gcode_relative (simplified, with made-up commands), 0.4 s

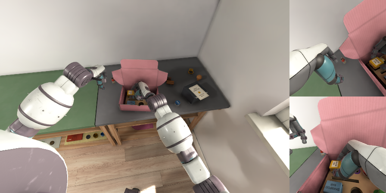R 613 233 56, 7 70 -71, 97 13 22, 19, tips 21 30 153, 23 84 155, 9 56 79. L 576 399 154, 17 4 -98, -96 -21 -18, 34, tips 21 -20 154, 22 -95 155, 9 -54 93. Base. Camera 114 18 711, 59 15 -79, 25 -97 0

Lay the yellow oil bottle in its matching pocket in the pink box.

T1 G91 G1 X0.1 Y0.2 Z-5.8 A0.0 B0.0 C0.0 S3.4
T2 G91 G1 X0.0 Y0.0 Z0.0 A0.0 B0.0 C0.0 S34.0
